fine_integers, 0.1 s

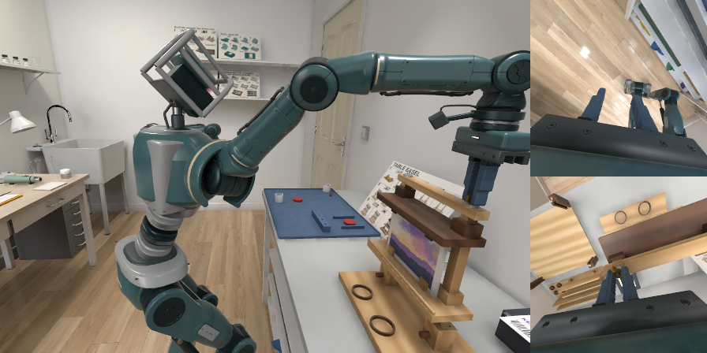R 299 -679 359, 0 0 -100, 67 74 0, 12. L 329 333 166, -1 0 -100, 0 -100 0, 46. Base. Camera -284 -777 514, 62 73 -28, 77 -64 3
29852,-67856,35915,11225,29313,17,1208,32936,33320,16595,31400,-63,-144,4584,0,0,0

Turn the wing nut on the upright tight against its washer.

29853,-67851,35920,10723,29533,146,4408,32942,33314,16615,31399,-62,-147,4585,1,0,0
